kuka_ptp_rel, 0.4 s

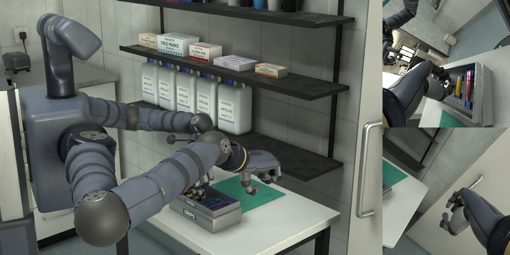R joints 80 102 -70 133 77 -42 25, 448 -350 1022, 33 9 -94, 91 24 34, 6, tips 18 32 106, 18 62 108, 7 43 74, -10 40 66, -21 39 59. L joints 64 31 -71 101 107 -65 -73, 424 -23 866, 9 -31 -95, 61 77 -19, 14, tips 16 -31 124, 24 -60 125, 7 -59 125, -10 -43 56, -22 -42 51. Torso joints 619. Camera -145 -1388 1589, 35 88 -33, 93 -37 -2

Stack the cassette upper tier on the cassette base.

R: GRIP(6.1)
L: GRIP(24.6)
L: SET_thumb({thumb_x -1.3, thumb_y 18.4, thumb_z 3.2})
L: SET_index({index_x 0.8, index_y -15.7, index_z 3.2})
L: SET_middle({middle_x 0.1, middle_y -11.8, middle_z 2.3})
L: SET_ring({ring_x 0.1, ring_y 0.6, ring_z 1.1})
